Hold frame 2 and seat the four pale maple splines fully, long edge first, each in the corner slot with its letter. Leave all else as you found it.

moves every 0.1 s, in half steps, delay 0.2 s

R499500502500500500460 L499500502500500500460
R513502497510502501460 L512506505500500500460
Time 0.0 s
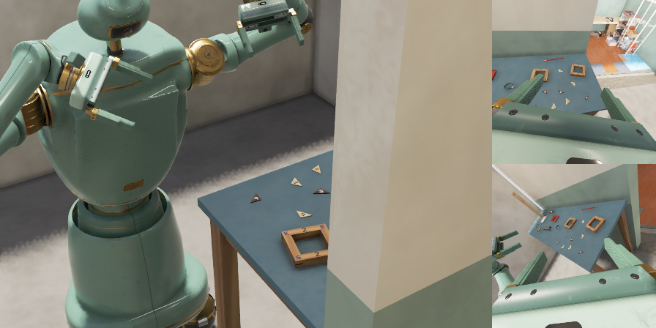C533 R441657554590543495475541412110e347682526 L511654610525546415403511478110e530673704

R536508491526504501460 L532518506500500500460
R565516484543508502465 L555536497500500500460
R585522480554512504500 L569550480500500500462
R593524479561514504500 L570554457
R593522479566514505500 L561548436
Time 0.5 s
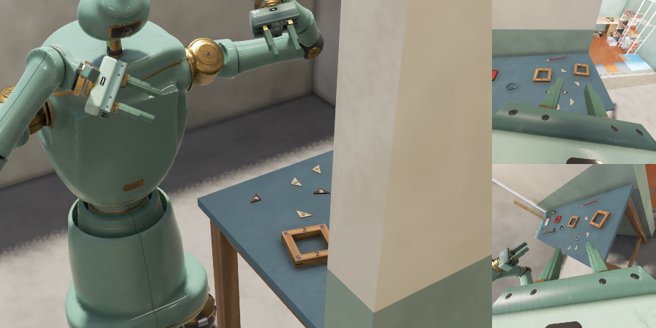C533 R451660551589545501471560425046e353684526 L519659610524545414403511479032e537686693

R590522479565514507500 L544538422506498499500
R585522480559512508500 L531530419510498503500e511472478
R575520482550512508500 L524524421512498507500e517480439
R558516486539510506500 L518520410514498509500e520488410
R540512489526508503500 L515518401516498508500
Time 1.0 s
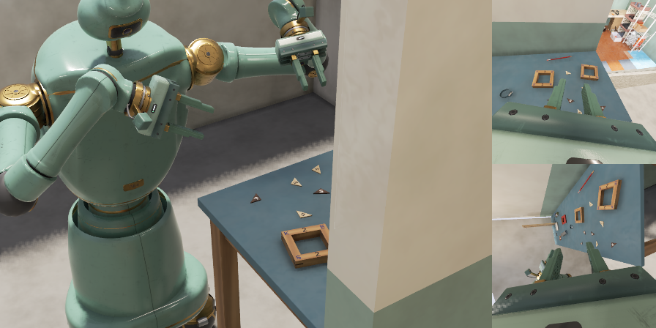C533 R473665546587546516460586469046e375691527 L532669593524550417403511479032e539695684

R517502496513504500500 L509514398518498507500
L504514399518498507500
R499498502 L502514398518498507500
L502512398518498507500e485458406
L499510398518498507500e480448415
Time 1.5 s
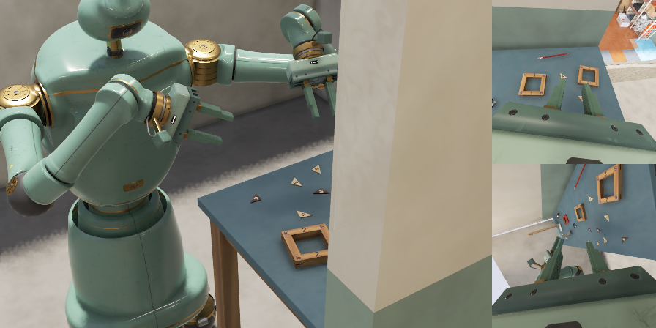C533 R483668544587545521456589490046e383694529 L535675565519566427402505479032e542691656

L500506401518496507500e471446413
L498506399516496508500e460452407
L497504407515498507500e454452415
L497504429512498505500e459460437
L499500457
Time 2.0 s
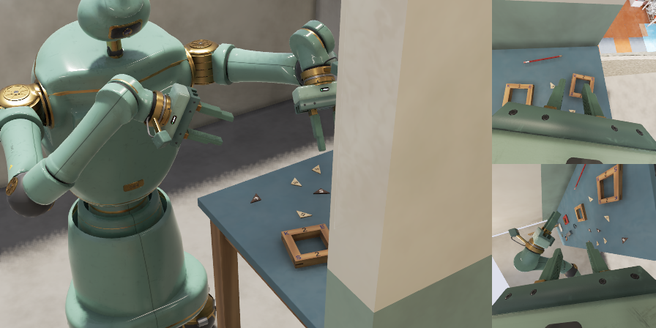C533 R483668544587545521456589490046e383694529 L535678537514579441403501478032e535678631

L500498482500498500500
L501498496500498500500
hold
hold
hold
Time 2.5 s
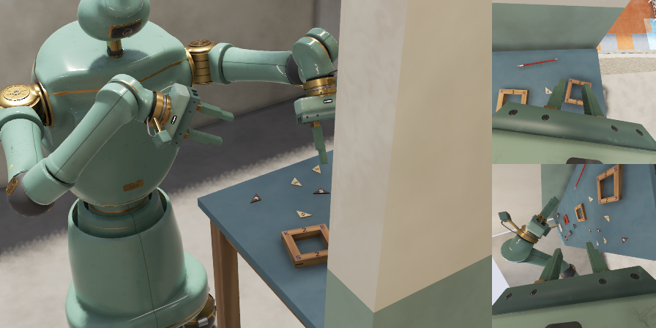C533 R483668544587545521456589490046e383694529 L535678529513582445403500477032e528672621

hold
R499496502 L499496502
hold
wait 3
Le502482510
Le505468519
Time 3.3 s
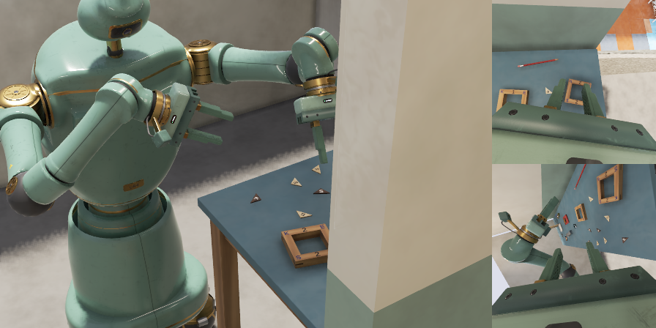C533 R483668544587545521456589490046e383693529 L535678529513582444403500476032e528672621

L500498503e503464521
Le502468520
L500498503e499464517
Le499470517
L500496503
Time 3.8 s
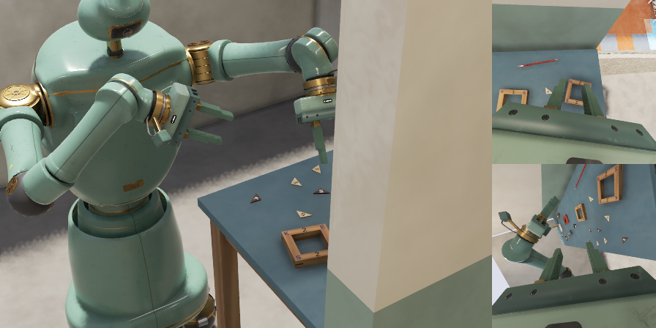C533 R483668544587545521456589490046e383693529 L535678529514582444403500476032e529665624

hold
hold
hold
hold
R499502502 L500502500
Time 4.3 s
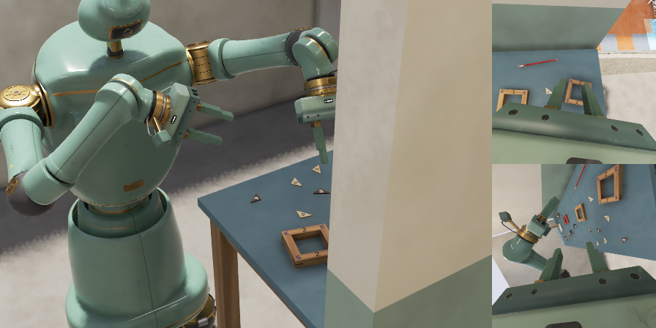C533 R483668544587545521456589490046e383693529 L535678529514582444403500477032e529661626

R500512500e497508495 L500512500e503506500
R500526497502500501500e495518488 L501528498e510522498
R501540496e497532482 L503544497502500501500e515540494
R503550497e497542479 L501552496e519550495
R501552498e497546479 L500552500e521552497
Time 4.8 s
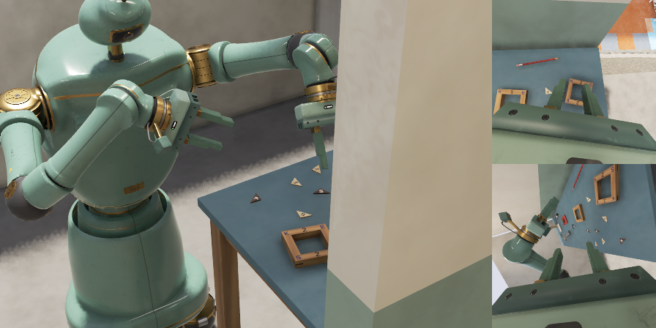C533 R483672543586546521455589490046e382696528 L535683528514582445403500477032e530663626

R499544502e501542480 L499544502e518546497
R500540503e503540481 L499540502e517544496
R499540502e503540481 L499540502e517544496
R499538502e503538481 L499538502e517544496
R499534502e505536481 L499532502e515542494
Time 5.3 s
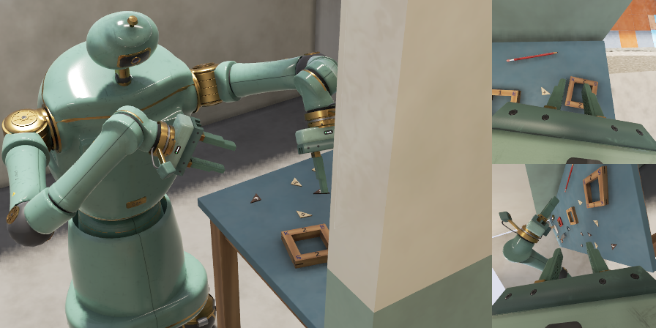C533 R483684543586546521455589490046e382707523 L535695528513582445403500476032e535676625

R499536504e505538481 L497536503e517544496
R499538504e505540481 L497538503e517544496
R497534503e505536481 L497534503e517544496
R496524505e505530481 L496522505e514540496
R496512507498500499500e504516485 L496508505e509526495
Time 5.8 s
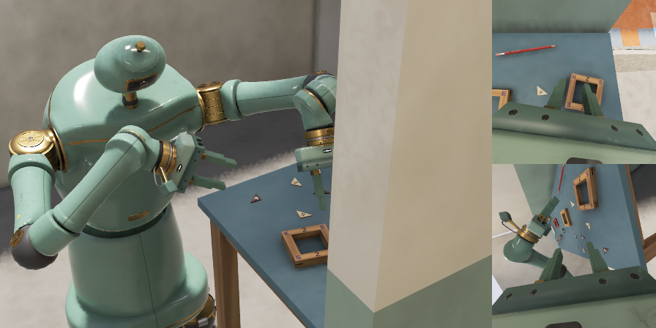C533 R483695543586546521455589490046e383718517 L535706528513582445403500476032e539688624

R498500506 L496498505498500499500
hold
R497498503 L500498503
hold
hold
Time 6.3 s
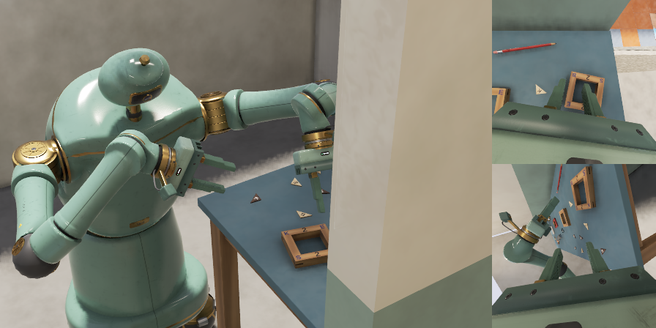C533 R483698544587545521456589490046e384721515 L534708529514582444403500476032e541694624

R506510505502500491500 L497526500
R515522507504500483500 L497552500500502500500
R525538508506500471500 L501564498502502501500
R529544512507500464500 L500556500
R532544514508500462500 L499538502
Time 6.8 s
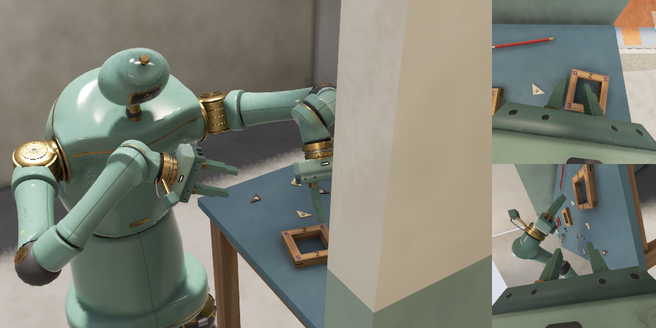C533 R485702545590537521464593491046e384727515 L535716528513582444403500477032e543697624

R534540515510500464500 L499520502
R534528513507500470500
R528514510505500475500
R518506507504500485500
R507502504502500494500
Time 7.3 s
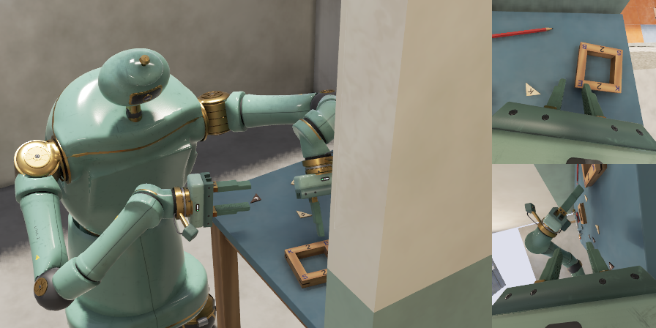C533 R494711548597506524495600498046e386754524 L535723528513582445403500477032e544702625

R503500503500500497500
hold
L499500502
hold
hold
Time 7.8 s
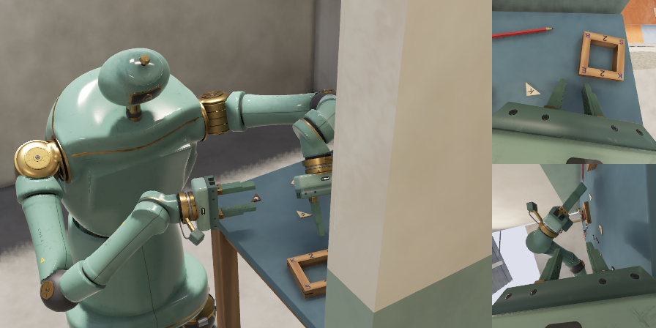C533 R496712549597500524500600500046e387758528 L535723528513582445403500477032e544702625

L499498502
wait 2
L501482490
L502464473500498500500
L503448456500496500500
L505448441498494499500
L505482434498494499500
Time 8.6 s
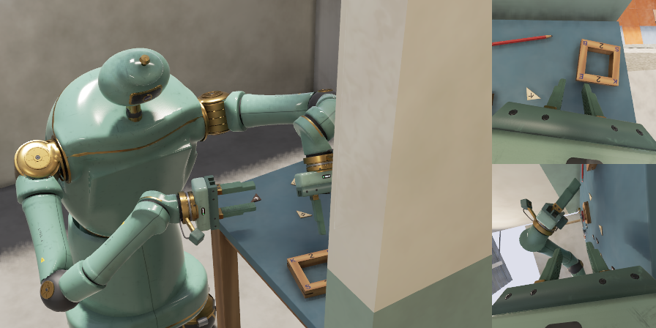C533 R496712549597500524500600500046e387758528 L535719524513582445403500476032e543700622

L504520433498494499500
L505540450498494499500
L503538471
L501526490
L500514497
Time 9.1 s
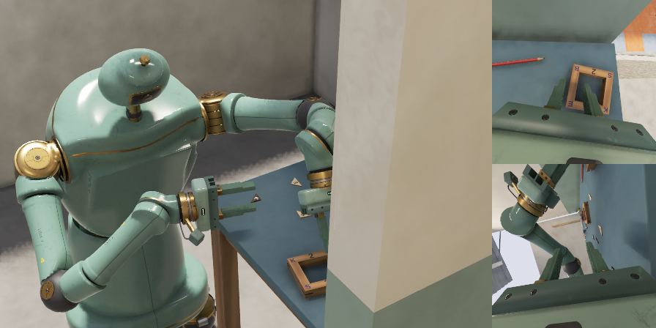C533 R496712549597500524500600500046e387758528 L536719510516583446404500472032e534698608

hold
hold
L499498502
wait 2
L499506502497498500500
R499498502 L497512500496498502497
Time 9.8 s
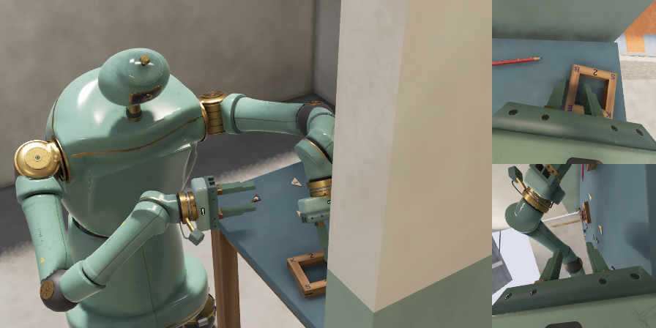C533 R496712549597500524500600500046e387758528 L536723508516582445404500471032e534700607

L497520500
L497522500500500500494
L499518502
L499510502
hold
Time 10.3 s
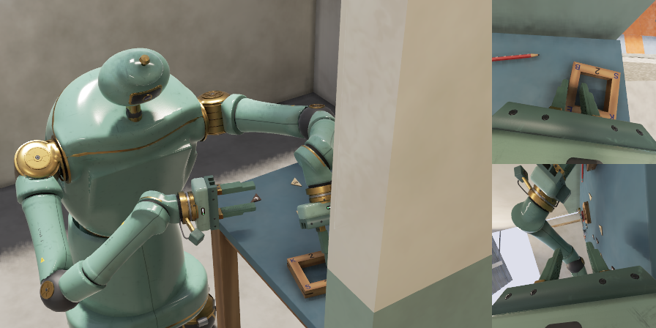C533 R496712549597500524500600500046e387758528 L536727508516581444405499470023e535703607

L499500502
L499498502500500500486
hold
hold
hold
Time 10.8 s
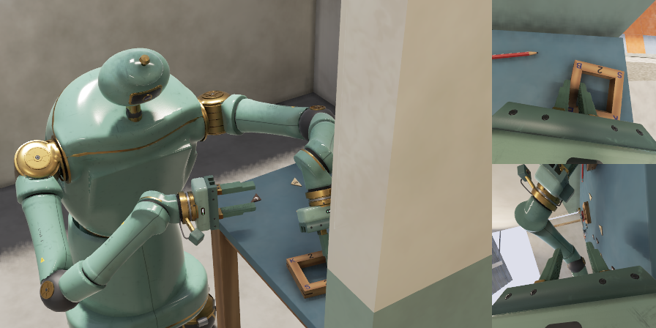C533 R496712549597500524500600500046e387758528 L536729508517581444405499470017e536704608

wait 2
R488494495500498500500 L500472503
R481488489500494500500 L499444507
R491488492500494500500 L492420525
R507492501501494498500 L488414545
R513496506 L485436574
R507498504500496500500 L479466597
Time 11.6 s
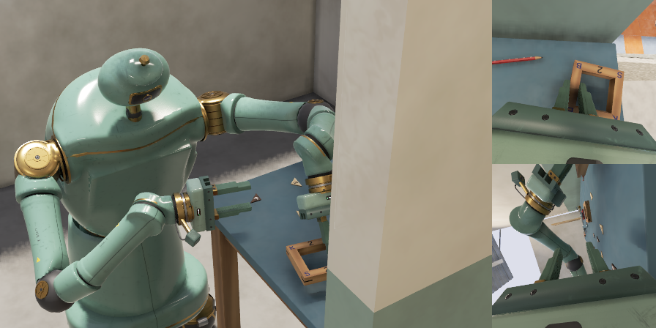C533 R494710547596500526500600500046e386757526 L535719510517581444404499470017e535698608

R503498503 L475488607
R502498501 L474496609
L474500612503500503500
L476500610
L480500590
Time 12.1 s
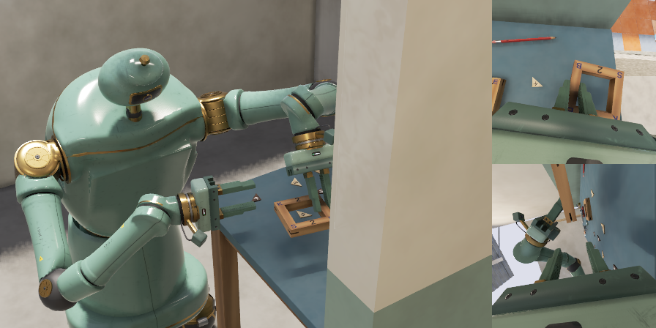C533 R496710547596500529500600500046e387756526 L531710531517581443404500470017e543695628

L483500567
L491500539
L495498522
L497498510
hold
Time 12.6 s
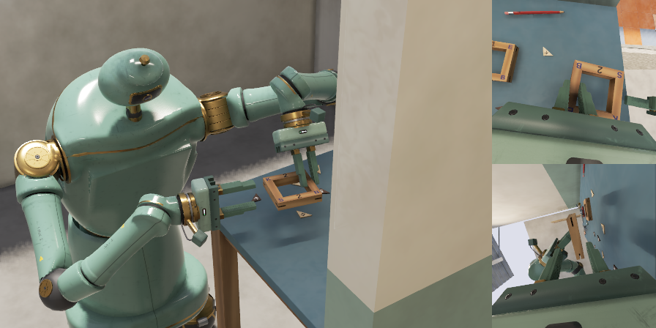C533 R496710547596500529500600500046e387756526 L526710554517581444405499470017e547696643

hold
L499498502499500502500
hold
hold
R523504514500500500495
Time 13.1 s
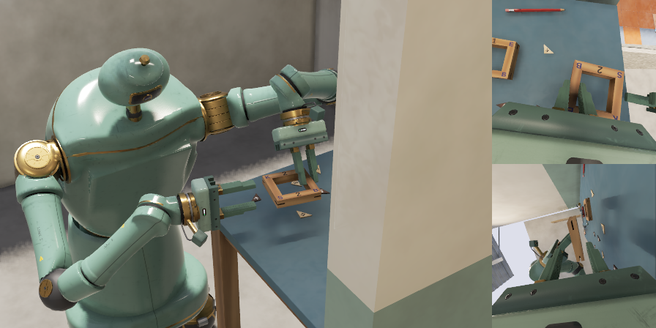C533 R496710547596500529500600500046e387756526 L526710556516581444405498470017e547697644

R546508526502498501489
R552506525
R543502517500500500490
R525500511
R512498505
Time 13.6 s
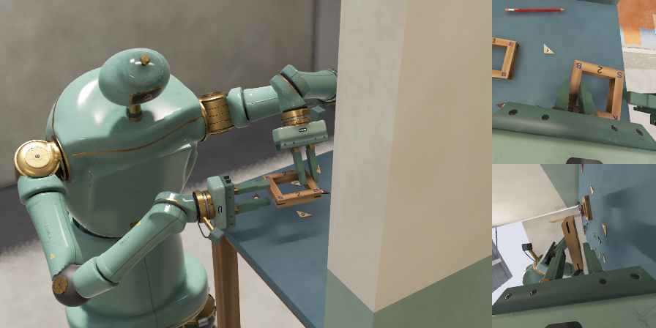C533 R505711552595500530499600501025e394756529 L526710556516581444405498470017e547697644

hold
R499498502
R499500502500500500485
hold
hold
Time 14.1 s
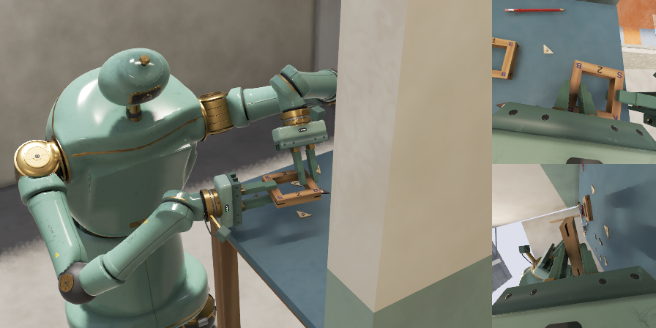C533 R507711552595500530500600501019e397755530 L526710556516581444405498470017e547697644

R499498502
hold
hold
L500498500500500500513
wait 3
L499490502
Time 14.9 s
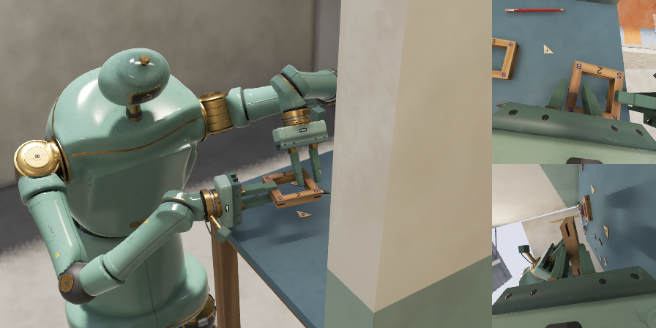C533 R507712552595500530499600501019e397755530 L526710556516582444405498470030e547697644

L499472502
L505458497497482510517
L520456488493448530500
L536466478487424544500
L547484472483416546500
L551504470483414546500
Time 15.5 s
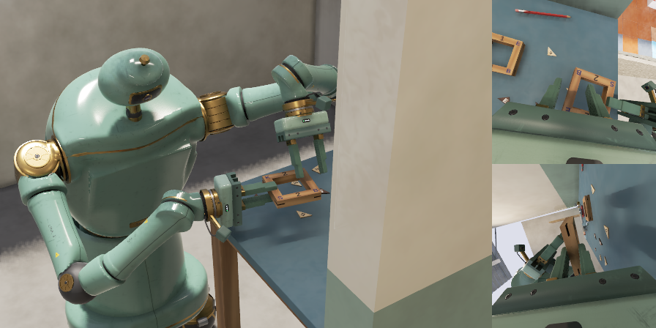C533 R507712552595500530499600501019e397755530 L528703555517582445412488455047e546693642

L551518470484414547500
L546530473490416546500
L543538476496414549500
L538542480503414549500
L533544483511416546500
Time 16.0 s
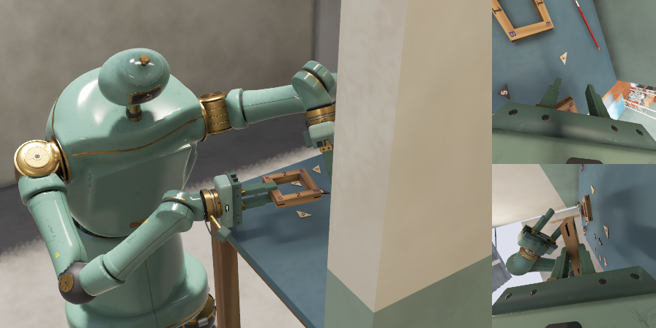C533 R507712552595501530499600501019e397755530 L540704547521583449474455415047e545696634

L528542485518420541500
L523538488520426535500
L522538490522430529500
L521538491525430526500
L516536490525434521500e455480439
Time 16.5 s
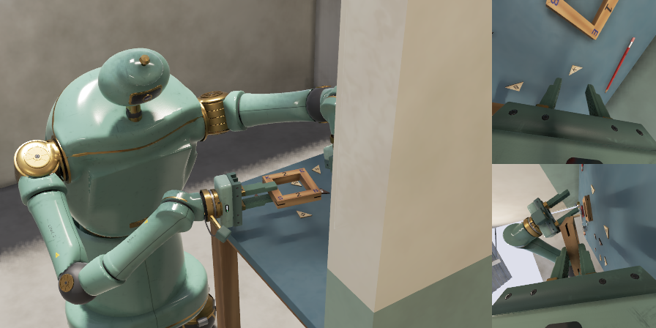C533 R507712552595500530499600501019e397755530 L549715542513595473559470425047e540697619

L512528495520444514500e459484450
L508516499512460507500e473498464
L503512500506476502500
L500508500503490500500
hold
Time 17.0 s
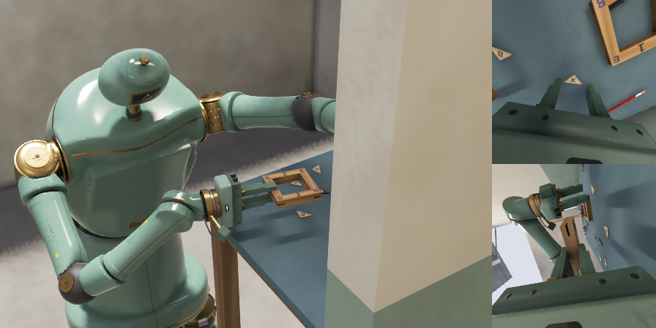C533 R507711552595500530499600501019e397755530 L554725539500600499596499471047e530694605

L499496502500500500500
hold
hold
hold
L497512500499498502500
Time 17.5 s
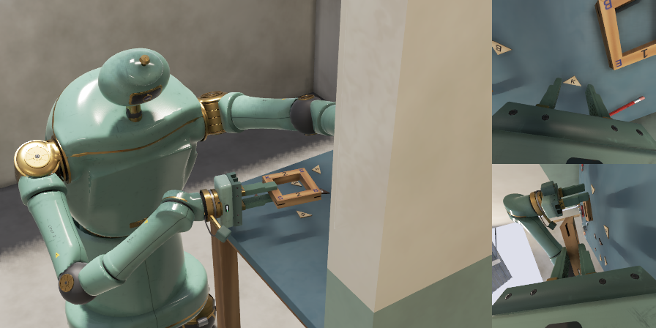C533 R507712552595500530499600501019e397755530 L554727539500600500597500475047e530694603

L496524499496498502500
L497524500
L499516502
L499508502
L499506502
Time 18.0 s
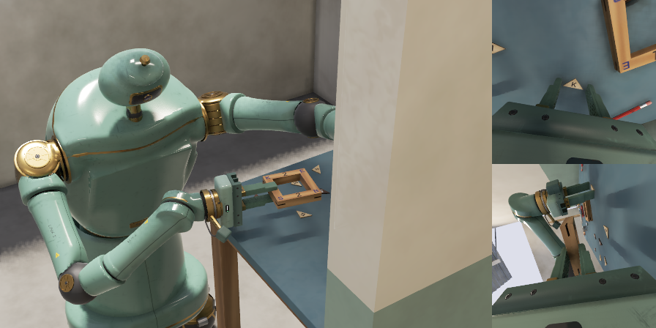C533 R507712552595501530499600501019e397755530 L553731538499600498597500476047e532697605

hold
hold
L499502502500500500482
hold
hold
hold
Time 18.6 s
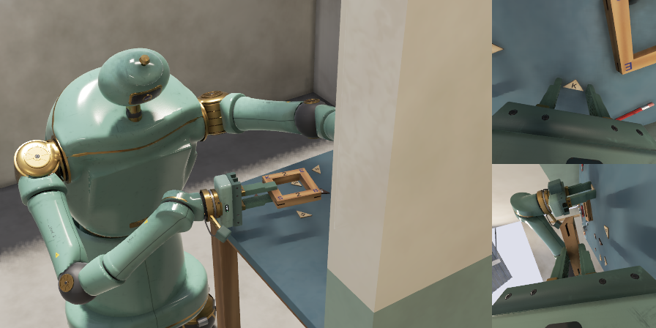C533 R507712552595500530499600501019e397755530 L553732538499600498597500476047e533698606

L500502500
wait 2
L499486502498522499500
L497468503495548496500
L492448509491574489500
L487438515486590486500
L481436523484598482500
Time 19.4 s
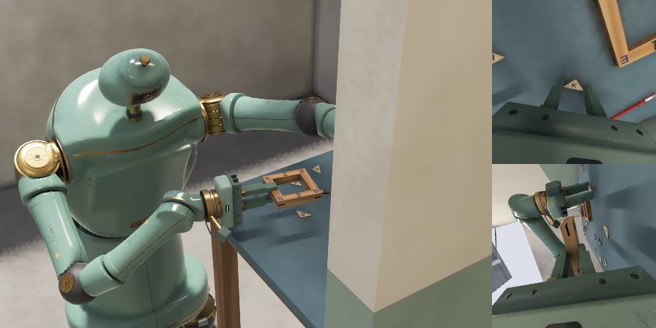C533 R508712552595500530499600501019e398755530 L553730538499600498594500465039e533696606

L474440528484600476500
L469446534486598470500
L466450537489596467500
L462452539493596465500
L461456540496594461500
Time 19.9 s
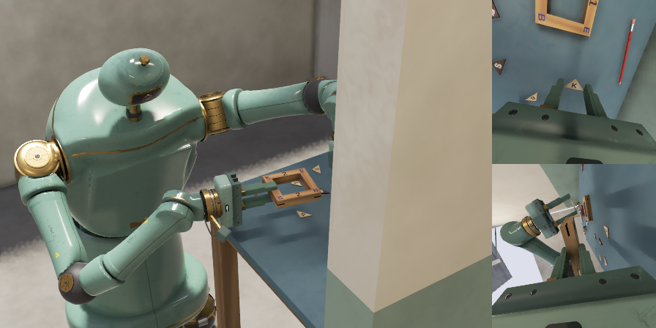C533 R507712552595500530499600501019e397755530 L548715544510597480533478408039e540691623

L460460542501594459500
L458462541505590457500
L454464540511590459500
L449466536516590459500e497488519
L445468532521590460500e496490502
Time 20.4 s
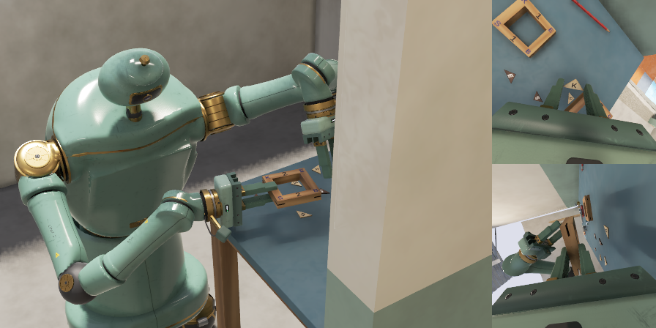C533 R507712552595500530499600501019e397755530 L539703555519590462442479421039e543687639

L443474528524588462500e492486491
L437476523528590466500e487478484
L435482519533592470500
L433486512535592474500e476464469
L431490508535594480500e474468463
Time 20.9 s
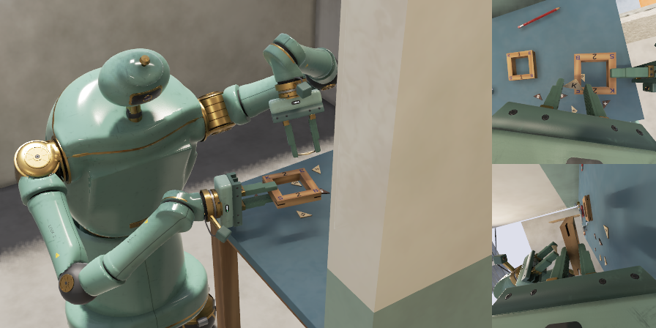C533 R507712552595500530499600501019e398755530 L523695564519590461402521501039e541683640

L431498502537596484500e471468460
L433506499536596488500
L436520499534598494500
L444534498531598497500
L463550495526600501500
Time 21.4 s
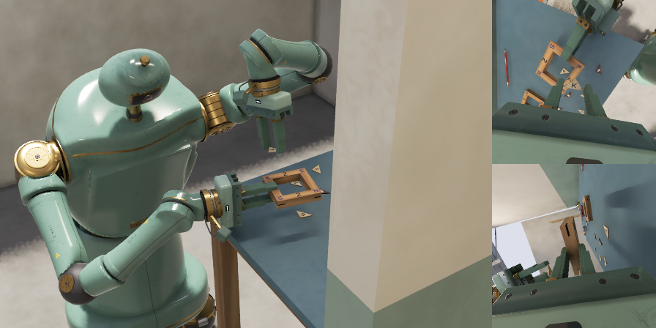C533 R507712552595500530499600501019e398755530 L506694566511597477440525576039e534674631

L478558495522596505500
L491550498516578506500
L498538499509558502500
L501522498503536500500
L502510501502520501500
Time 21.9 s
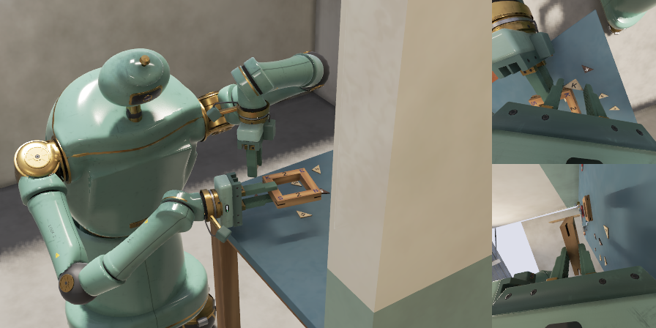C533 R507712552595501530499600501019e398755530 L496707564499600498529502596039e532675623

hold
L499500502
hold
hold
hold
L507500495500502500500
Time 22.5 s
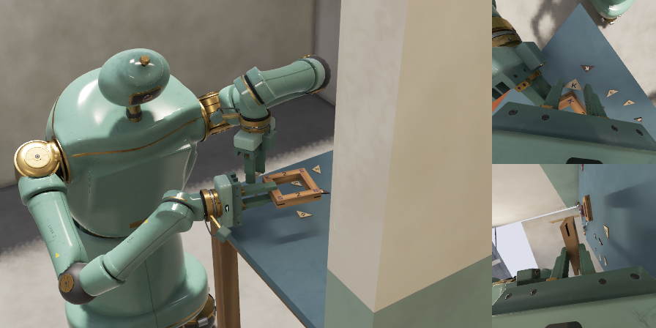C533 R507712552595500530499600501019e398755530 L496710564499600500547501588039e533677623

L513502490499504502500
L512502492
L508500496
L504498501
L503500503
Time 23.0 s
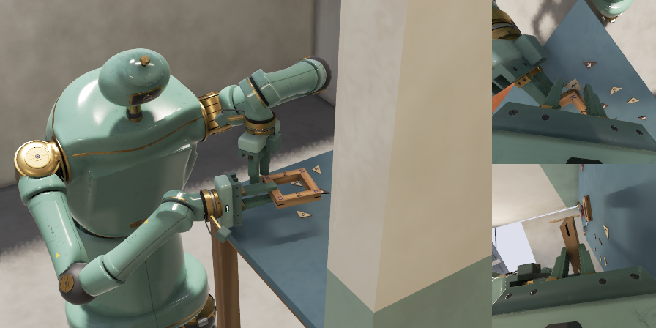C533 R507712552595500530499600501019e398755530 L498711562498600499548501588039e533677623

L502502504
L502502504
L502502504
hold
L500502503
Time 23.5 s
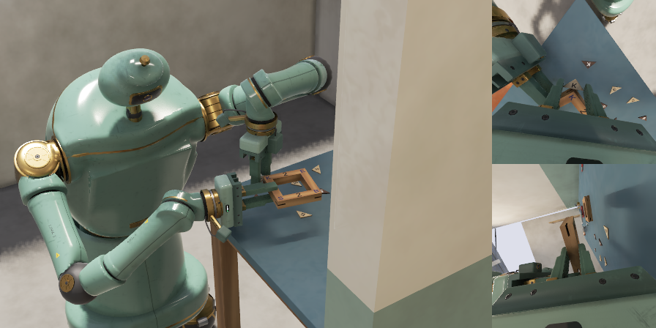C533 R508712552595501530499600501019e398755530 L499711562498600499548502588039e534678623

L499504502
hold
L500504500
L501500498
L503498497
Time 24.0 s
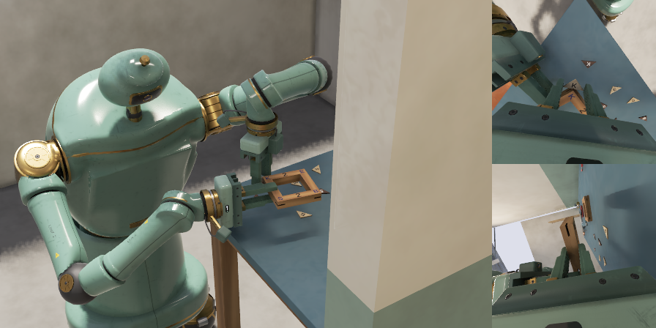C533 R507712552595501530499600500019e397755530 L499712563498600499548502588039e534678623

hold
hold
hold
L504498498498502499506
L508496496
L510498498
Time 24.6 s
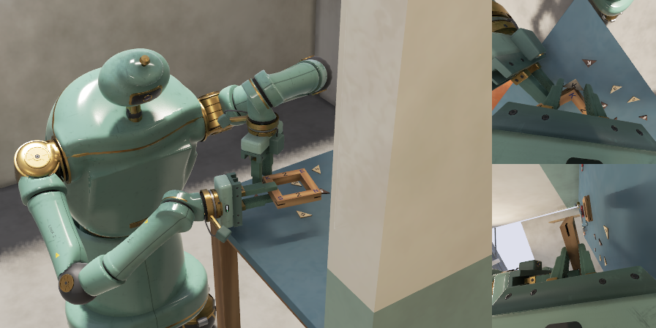C533 R507712552595501530499600500019e398755530 L500711562498600499548502588039e534678623

L507498498
L504498498
hold
hold
hold
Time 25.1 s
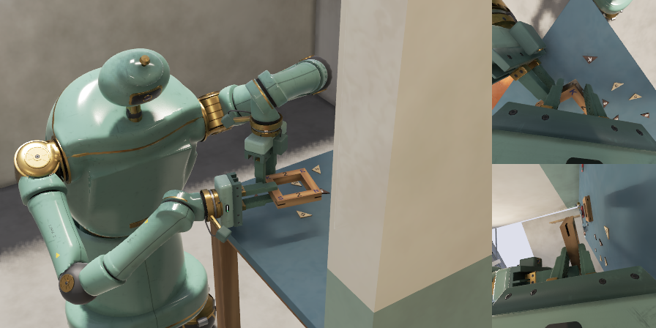C533 R508712552596500530499600501019e398755530 L502711561498600499549502587039e534678623

hold
L501498498500500500510
L503498500500500500504
hold
hold
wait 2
